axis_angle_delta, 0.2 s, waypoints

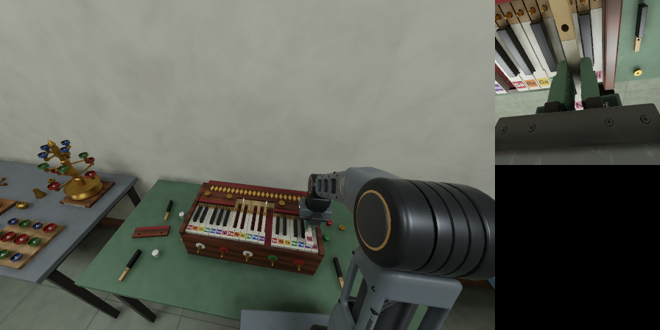R 421 -33 223, 1 -1 -100, -10 -100 1, 11. Base. Camera 26 171 792, 78 4 -62, 5 -100 0

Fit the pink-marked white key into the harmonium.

position: 1.0 6.6 0.0; rotation: 0.44 0.02 -0.90 1.1; gripper: 0.0
base: 0.0 0.0 0.0
